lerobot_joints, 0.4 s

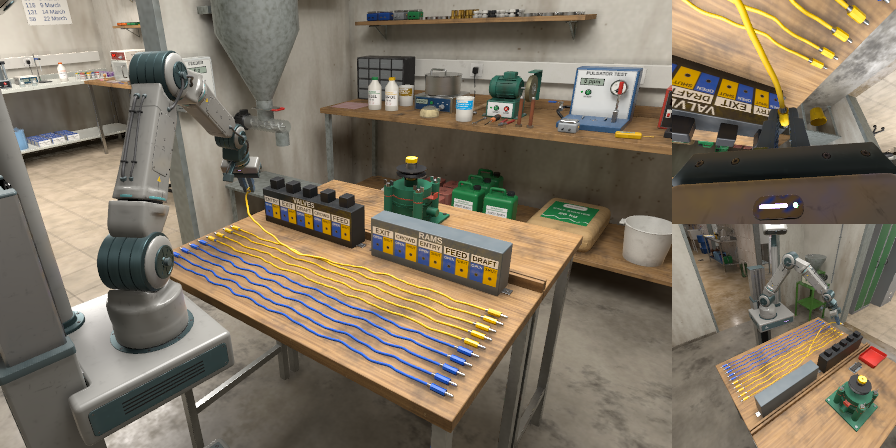R joints -38 27 -2 103 10 21 -12, 548 367 173, 37 32 -87, -64 77 1, 12. Torso joints 492. Base. Camera -186 -860 664, 61 68 -41, 73 -68 -4
{"j1.pos": -37.9, "j2.pos": 27.3, "j3.pos": -2.5, "j4.pos": 102.6, "j5.pos": 10.1, "j6.pos": 20.9, "j7.pos": -12.4, "grip.pos": 11, "t1.pos": 492.0, "forward.pos": 0.0, "left.pos": 0.0, "turn_left.pos": 0.0}

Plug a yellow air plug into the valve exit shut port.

{"j1.pos": -49.6, "j2.pos": 30.0, "j3.pos": -17.8, "j4.pos": 107.3, "j5.pos": 8.5, "j6.pos": 15.2, "j7.pos": 6.6, "grip.pos": 0, "t1.pos": 492.0, "forward.pos": -0.2, "left.pos": 0.0, "turn_left.pos": 0.0}
